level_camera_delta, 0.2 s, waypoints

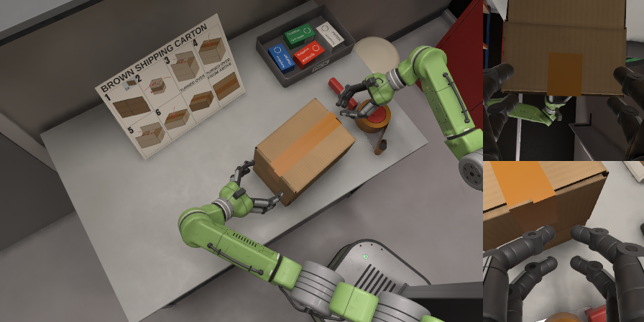R 331 1058 539, -69 70 -18, -29 -3 96, 14, tips 19 -15 147, 18 15 147, -18 15 147, -18 -15 147. L 76 1046 302, 67 47 58, -66 2 75, 100, tips 18 58 147, 18 -58 147, -18 -58 147, -18 58 147. Base. Camera 2076, 2 94 33, 100 -2 0

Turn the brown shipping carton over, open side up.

R500523500500500500501i500500500m500500500r500500500 L499523499500500500501t500500500i500500500m500500500r500500500 B500500500
